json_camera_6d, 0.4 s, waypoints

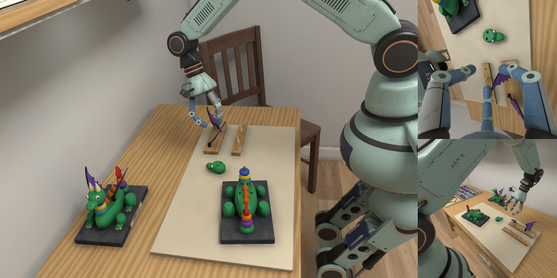R 15 -62 1091, 37 90 22, -45 -3 89, 48, tips 0 -32 147, 28 16 146, -27 16 146. Base. Camera 684, -8 -84 -54
{"arm": {"position": [0.015, -0.062, 1.091], "rotation": [-0.813, 0.428, -0.395, -0.450, -0.032, 0.892], "gripper": 0.048, "thumb": [0.000, -0.032, 0.147], "index": [0.028, 0.016, 0.146], "middle": [-0.027, 0.016, 0.146]}, "base": [0.000, 0.000, 0.000]}

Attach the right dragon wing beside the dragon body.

{"arm": {"position": [-0.002, -0.117, 1.239], "rotation": [-0.881, 0.468, -0.062, -0.090, -0.038, 0.995], "gripper": 0.048, "thumb": [0.000, -0.032, 0.147], "index": [0.028, 0.016, 0.146], "middle": [-0.027, 0.016, 0.146]}, "base": [0.000, 0.000, 0.000]}
